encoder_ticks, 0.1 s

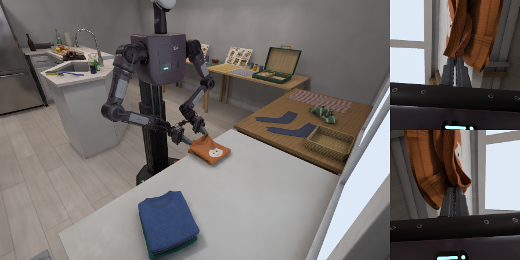R joints 9 34 -95 95 73 -13 -56, 378 -68 48, 95 21 -24, 24 0 97, 2. L joints 5 35 -91 96 72 -11 -57, 370 76 47, 95 -20 -24, -24 0 -97, 4. Torso joints 795. Base. Camera 1042 -715 691, -60 61 -51, 70 71 2
2152,2434,965,3129,2874,1900,1411,2,2106,2443,1009,3139,2864,1928,1397,4,795,0,0,2048

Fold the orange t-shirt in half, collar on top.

2142,2427,974,3114,2879,1923,1410,2,2104,2435,1008,3124,2874,1946,1399,6,795,0,0,2048
